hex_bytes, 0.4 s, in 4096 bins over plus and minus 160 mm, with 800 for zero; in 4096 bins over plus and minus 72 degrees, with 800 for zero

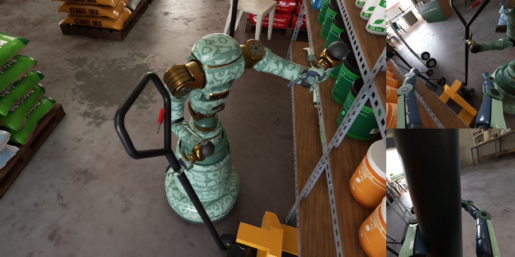R -88 831 550, -80 7 -59, -55 29 78, 14, tips 0 -12 96, 0 12 97. L 353 567 709, -72 45 -53, -35 43 84, 83, tips 0 50 96, 0 -49 97. Camera 1645, 0 73 68, 100 0 0

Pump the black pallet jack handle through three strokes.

82243055081B87A74A8F98007097F58008C6803800800800800800800000800800800800800800
